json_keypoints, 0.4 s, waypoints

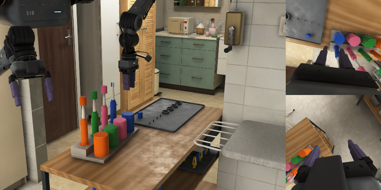R 507 -302 294, 44 -10 -89, -15 -99 3, 94. L 395 213 217, 0 0 -100, 33 -94 0, 38. Camera 1459 -793 619, -67 69 -29, 72 70 1
{"right": {"points": [454.5, -290.2, 401.2, 515.9, -245.4, 292.2, 498.3, -358.0, 295.7]}, "left": {"points": [395.1, 213.6, 337.3, 404.2, 186.0, 217.3, 385.1, 241.0, 217.3]}}

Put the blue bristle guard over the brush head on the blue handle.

{"right": {"points": [454.5, -290.3, 401.3, 515.8, -245.7, 292.3, 498.2, -358.2, 295.9]}, "left": {"points": [340.1, 322.3, 229.5, 347.9, 294.4, 109.5, 331.1, 350.1, 109.5]}}
